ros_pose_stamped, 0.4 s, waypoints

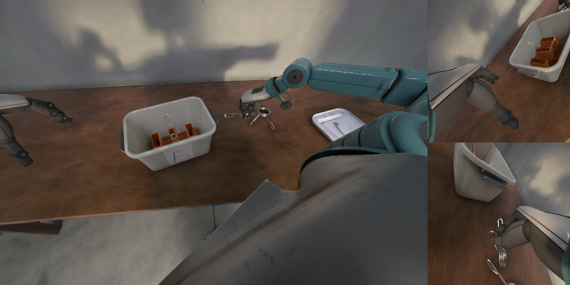R 409 -423 84, 1 0 -100, 90 44 1, 0, tips 15 41 124, 17 52 126, 7 43 69. L 565 112 236, 0 0 -100, -71 70 0, 96, tips 15 12 123, 21 -106 124, 4 -106 125. Base. Head -40 54. Camera 172 -47 490, 44 -38 -81, -65 -76 0
right_pose: {position: {x: 0.4089, y: -0.4231, z: 0.0840}, orientation: {x: 0.529, y: 0.848, z: 0.006, w: 0.005}}
right_gripper: {position: 0.0000}
right_thumb: {thumb_x: 0.0152, thumb_y: 0.0406, thumb_z: 0.1242}
right_index: {index_x: 0.0166, index_y: 0.0515, index_z: 0.1256}
right_middle: {middle_x: 0.0066, middle_y: 0.0434, middle_z: 0.0689}
left_pose: {position: {x: 0.5648, y: 0.1116, z: 0.2362}, orientation: {x: -0.387, y: 0.922, z: 0.000, w: 0.000}}
left_gripper: {position: 0.0960}
left_thumb: {thumb_x: 0.0151, thumb_y: 0.0120, thumb_z: 0.1231}
left_index: {index_x: 0.0212, index_y: -0.1057, index_z: 0.1242}
left_middle: {middle_x: 0.0041, middle_y: -0.1062, middle_z: 0.1253}
base: {forward: 0.0000, left: 0.0000, turn_left: 0.000}
head: {pan: -0.706, tilt: 0.947}

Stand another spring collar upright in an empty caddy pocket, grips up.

right_pose: {position: {x: 0.4242, y: -0.4549, z: 0.1562}, orientation: {x: 0.533, y: 0.846, z: 0.006, w: 0.005}}
right_thumb: {thumb_x: 0.0153, thumb_y: 0.0451, thumb_z: 0.1227}
right_index: {index_x: 0.0172, index_y: 0.0469, index_z: 0.1240}
right_middle: {middle_x: 0.0065, middle_y: 0.0433, middle_z: 0.0695}
base: {forward: -0.0001, left: -0.0002, turn_left: 0.000}
